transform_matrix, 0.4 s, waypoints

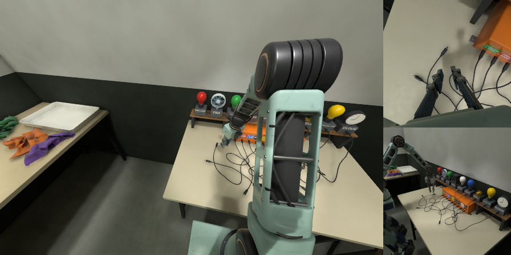R 529 45 905, 13 11 -99, 66 -75 1, 26. Base. Camera 1 150 1512, 72 14 -68, 19 -98 0
matrix: 0.739 0.660 0.132 0.529 0.651 -0.751 0.107 0.045 0.170 0.007 -0.985 0.905; gripper: 0.026
base: 0.000 0.000 0.000

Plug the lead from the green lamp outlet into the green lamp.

matrix: 0.264 0.964 0.041 0.453 0.950 -0.267 0.160 0.114 0.165 -0.003 -0.986 0.905
